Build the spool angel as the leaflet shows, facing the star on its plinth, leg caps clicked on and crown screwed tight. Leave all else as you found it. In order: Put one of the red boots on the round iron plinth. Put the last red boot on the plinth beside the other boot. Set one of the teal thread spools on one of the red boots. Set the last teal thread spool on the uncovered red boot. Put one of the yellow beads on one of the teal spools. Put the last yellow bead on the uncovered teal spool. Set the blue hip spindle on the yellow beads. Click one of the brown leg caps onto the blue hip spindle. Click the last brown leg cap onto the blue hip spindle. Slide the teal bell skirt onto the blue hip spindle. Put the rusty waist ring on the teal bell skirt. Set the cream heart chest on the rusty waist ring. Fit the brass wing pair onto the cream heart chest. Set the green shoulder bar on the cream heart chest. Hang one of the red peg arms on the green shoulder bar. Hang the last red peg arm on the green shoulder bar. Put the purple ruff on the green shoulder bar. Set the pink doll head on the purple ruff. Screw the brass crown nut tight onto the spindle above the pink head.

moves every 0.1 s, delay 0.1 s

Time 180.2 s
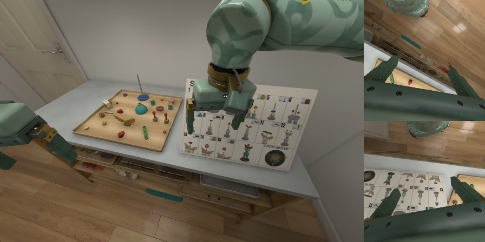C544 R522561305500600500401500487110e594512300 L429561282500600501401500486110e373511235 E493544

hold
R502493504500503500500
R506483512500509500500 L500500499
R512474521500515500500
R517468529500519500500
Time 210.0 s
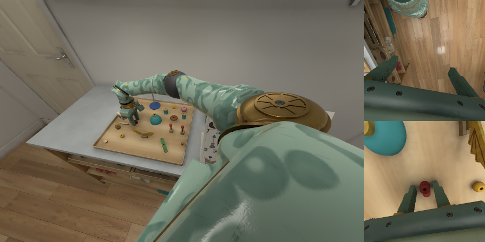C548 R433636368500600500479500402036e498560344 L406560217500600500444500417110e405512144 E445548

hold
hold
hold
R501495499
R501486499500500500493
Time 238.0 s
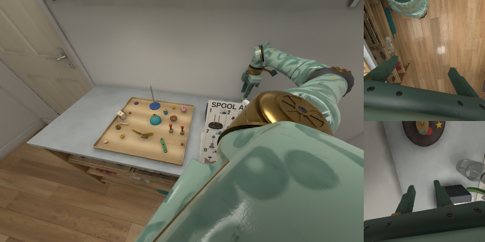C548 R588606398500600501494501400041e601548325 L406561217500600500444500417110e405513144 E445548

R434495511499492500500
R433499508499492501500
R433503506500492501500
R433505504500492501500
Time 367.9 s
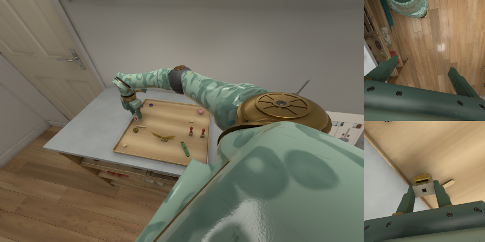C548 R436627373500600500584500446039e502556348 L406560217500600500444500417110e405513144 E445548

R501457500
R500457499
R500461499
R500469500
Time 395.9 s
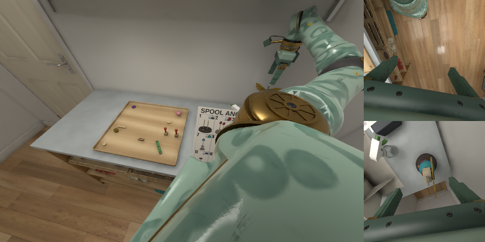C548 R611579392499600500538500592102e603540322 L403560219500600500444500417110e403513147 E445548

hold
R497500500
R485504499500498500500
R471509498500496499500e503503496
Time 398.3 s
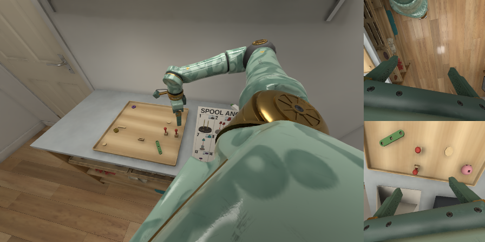C548 R492617358501600500477500597102e563540354 L403560220500600500444500417110e403514147 E445548

R454519454500491501500
R456522455500491501500
R464530463500493501500
R475536474500495501500
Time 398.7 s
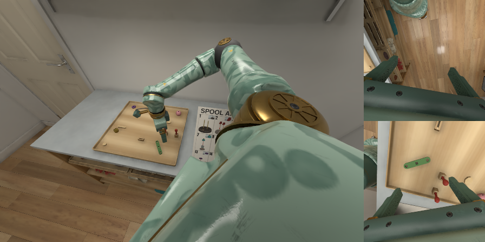C548 R474626339501600500465500594102e539540359 L403560220500600500444500417110e403514147 E445548

R487533487
R495524496
R499513500
hold
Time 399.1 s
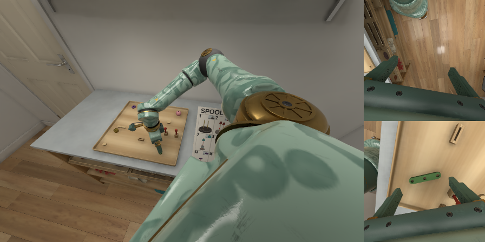C548 R469638334501600500463500593102e528547358 L403560220500600500444500417110e403514147 E445548

R500500500
hold
R500501500
R500510500500499500500
R500520500
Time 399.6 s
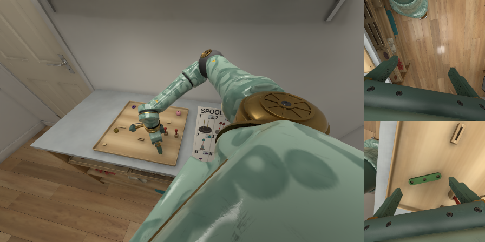C548 R469639334500600500462500593102e527548358 L403560220500600500444500417110e403514147 E445548

R501523500
R500519500
R500514500
R500509500
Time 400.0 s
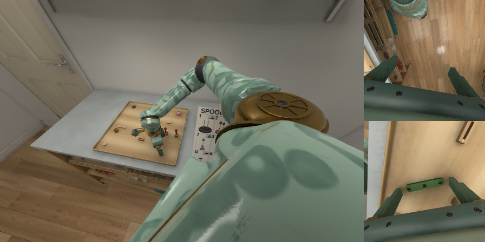C548 R469648334500600500462500592102e525552357 L403560220500600500444500417110e403514147 E445548

R500504500
hold
hold
R501499500500500500479
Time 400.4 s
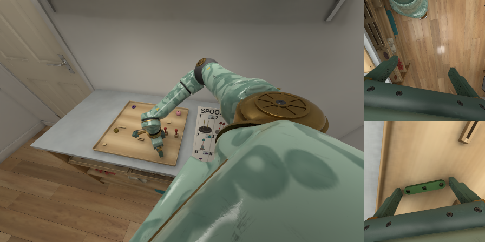C548 R469650335500600500462500592102e525554356 L403560220500600500444500417110e403514147 E445548

hold
hold
hold
R500498500
R500490500500500500493
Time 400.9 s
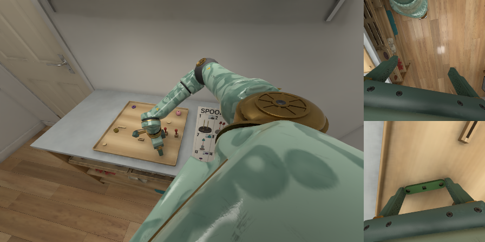C548 R469650335500600500462500592087e525554356 L403560220500600500444500417110e403514147 E445548

R500481500500500500504e504486503
R500474499
R500473499
R500481500
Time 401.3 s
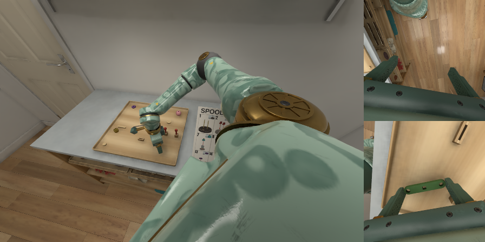C548 R469642334500600500462500592087e526549357 L403560220500600500444500417110e403514147 E445548

hold
hold
hold
hold
hold
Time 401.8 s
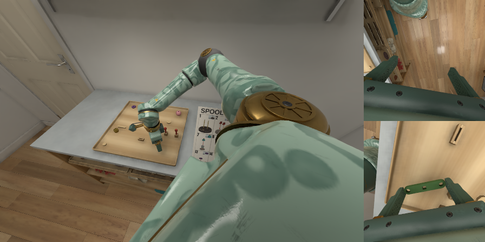C548 R469638335500600500462500592087e527547358 L403560220500600500444500417110e403514147 E445548

R501487500
R502474502500501501500
R511463511500507501500
R522461522500513500500
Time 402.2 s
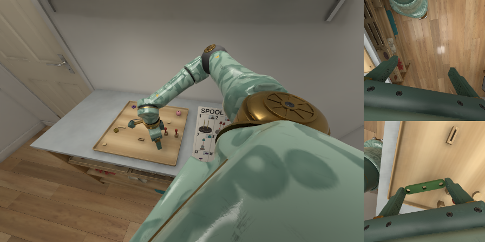C548 R470632335500600500463500593087e530544358 L403560220500600500444500417110e403514147 E445548

R532465532499519499500
R538472539499523499500
R542476543500525499500
R543477543500526499500
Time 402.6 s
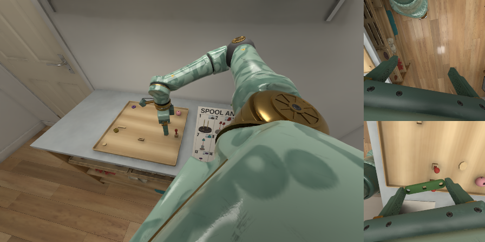C548 R483618349499600499490501600087e549539358 L403560220500600500444500417110e403514147 E445548

R543477542500526499500
R544476541500526499500
R545476540501526499500
R547475537501526499500
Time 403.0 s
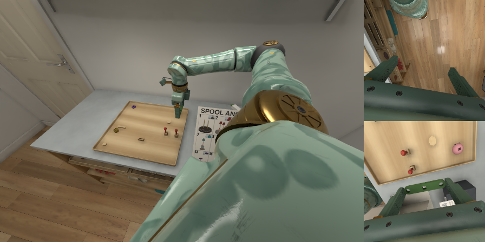C548 R501608367499600499527501596087e569540352 L403560220500600500444500417110e403514147 E445548

R550475534500526499500
R552474530500527499500e527512480
R554474526500527499500e525513481
R555474521500527499500e523510481
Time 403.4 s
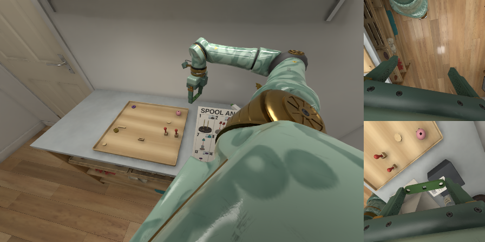C548 R521597380499600499560501580087e583544344 L403560219500600500444500417110e403514147 E445548

R558473516500527498500e522507480
R559474512500526498500e520504481
R560476509500526499500e520499480
R562480506500526499500e521491478 Le500500499
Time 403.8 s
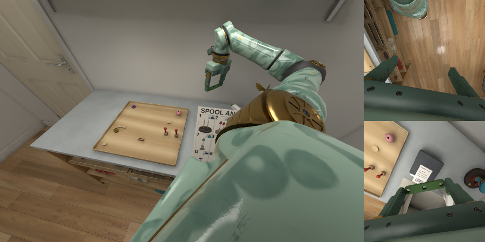C548 R544587386499600499585502552087e592547335 L403560219500600500444500417110e403513147 E445548

R564483505500527499500e521484476 Le500500499
R565486504500527499500
R565490504500526499500e515487479
R565493503500526499500e512487483
